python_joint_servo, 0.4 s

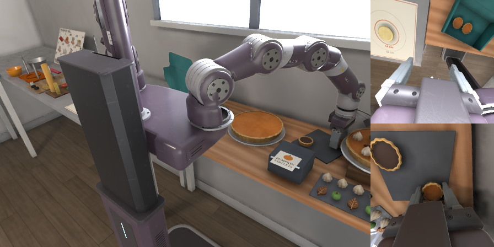R joints 29 73 15 46 0 45 -109, 528 -444 25, 0 -1 -100, 99 -16 0, 51. L joints 55 0 24 113 0 42 -55, 236 439 283, -1 0 -100, 0 -100 0, 94. Torso joints 832. Base. Camera -446 -583 675, 61 59 -53, 66 -75 -9
right.servo_j([0.498, 1.273, 0.262, 0.806, -0.006, 0.794, -1.900])
right.gripper.move(0.051)
left.servo_j([0.960, 0.005, 0.425, 1.976, -0.009, 0.735, -0.954])
left.gripper.move(0.094)
torso.move(0.832)
base.move(0.000, 0.000, 0.000)

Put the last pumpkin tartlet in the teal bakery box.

right.servo_j([0.446, 1.052, 0.310, 0.965, -0.006, 0.810, -1.849])
right.gripper.move(0.047)
left.servo_j([0.961, 0.004, 0.425, 1.977, -0.008, 0.735, -0.956])
